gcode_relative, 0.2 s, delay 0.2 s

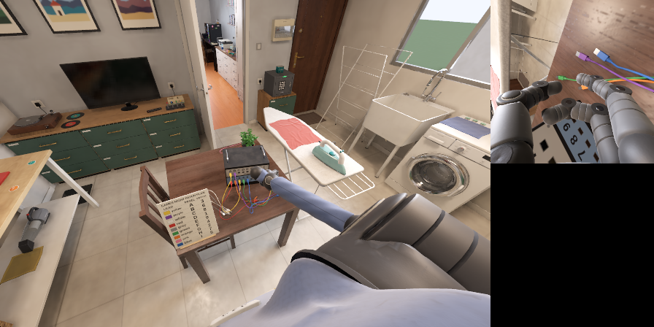R 662 -623 841, 9 -63 -77, -24 74 -63, 2, tips 0 -29 169, 15 17 178, -15 -25 119. Base. Camera 124 -53 1737, 61 -39 -69, -54 -84 0

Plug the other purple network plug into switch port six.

G91 G1 X-4.6 Y-8.2 Z-6.3 A-1.1 B9.3 C5.2 S2.0
